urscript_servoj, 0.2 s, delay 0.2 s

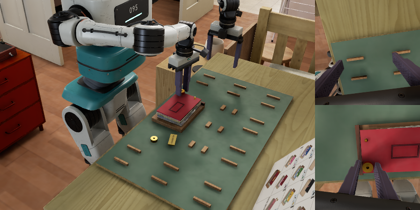R joints 98 -2 -105 101 -85 73 -67, 325 75 77, 0 1 -100, -21 -98 -1, 32. L joints 92 76 -96 120 -92 87 -46, 374 343 106, 0 0 -100, 100 -1 0, 117. Torso joints 378. Base. Camera 863 -970 844, -43 69 -58, 84 54 1
servoj([1.7038, -0.0269, -1.8356, 1.7555, -1.4867, 1.2793, -1.1748]) # right
rq_move(191) # right
servoj([1.6104, 1.3184, -1.6784, 2.0901, -1.5973, 1.5098, -0.8112]) # left
rq_move(22) # left
set_torso([0.378])
set_base([0.000, 0.000, 0.0000])

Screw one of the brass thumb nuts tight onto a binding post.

servoj([1.6874, -0.0253, -1.8182, 1.7501, -1.4963, 1.3050, -2.1247]) # right
servoj([1.6121, 1.3184, -1.6772, 2.0907, -1.5957, 1.5123, -0.8107]) # left
set_torso([0.377])
set_base([0.000, 0.000, -0.0005])
